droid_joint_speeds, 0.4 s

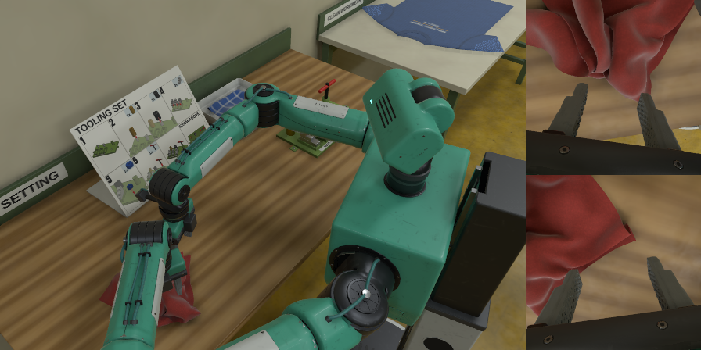R joints 92 0 -91 84 92 -89 74, 528 141 97, 0 0 -100, 19 -98 0, 68. L joints 108 61 -109 123 95 -82 23, 480 283 102, 1 0 -100, -60 -80 0, 52. Torso joints 558. Base. Camera 27 687 1023, 32 -65 -69, -90 -44 -1

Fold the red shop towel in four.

[0.00, 0.00, 0.00, 0.00, 0.00, 0.00, 0.00, 0.38, -0.09, -0.15, 0.06, -0.44, 0.03, 0.01, -1.55, 0.46, 0.002, 0.000, 0.000, 0.000]
